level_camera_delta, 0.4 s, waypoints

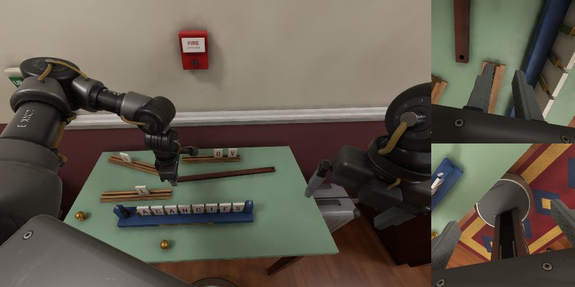R 243 315 143, 0 100 0, 86 0 -50, 110. L -153 545 346, 0 100 0, 4 0 -100, 24. Head 20 45. Camera 670, 0 71 70, 100 0 0

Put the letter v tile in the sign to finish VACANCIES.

R501500501500500500500 L616511602500500500500
